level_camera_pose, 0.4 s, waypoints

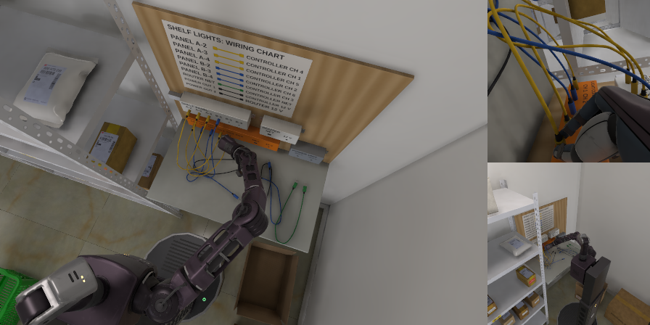R -64 1028 448, 3 78 62, -93 -21 31, 2, tips 10 26 105, 14 45 106, 5 37 56, -8 35 50, -18 34 45. Base. Camera 1977, 1 94 33, 100 -1 0
R484757362503578562407479531002t500500500i500500500m500500500r500500500l500500500 B500500500

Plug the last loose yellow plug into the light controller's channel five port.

R484757362505577563408479533000t503512497i501494498m500500501l500500501
